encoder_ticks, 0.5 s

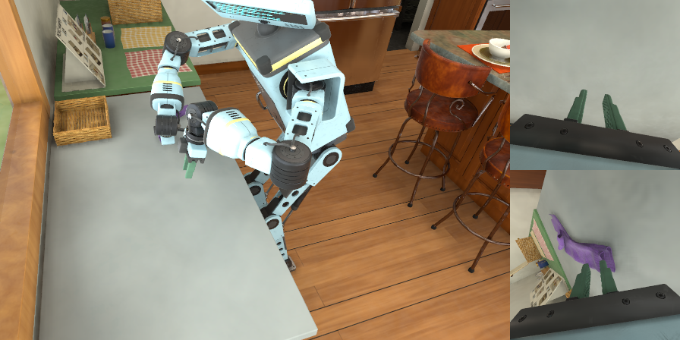R joints 118 -8 -124 73 -84 106 -99, 471 -87 845, -6 -74 -67, 5 66 -75, 18. L joints 112 62 -86 127 76 -85 64, 453 266 940, 26 -1 -97, 3 100 0, 30. Torso joints 411. Base. Camera 596 1180 1741, -28 -70 -65, -94 33 5
3391,1961,641,2874,1090,3257,923,18,3326,2757,1069,3497,2909,1082,2774,30,411,0,0,2048

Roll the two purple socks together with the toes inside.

3450,2039,717,2958,1132,3231,960,20,3326,2757,1069,3497,2909,1082,2774,30,411,0,0,2048
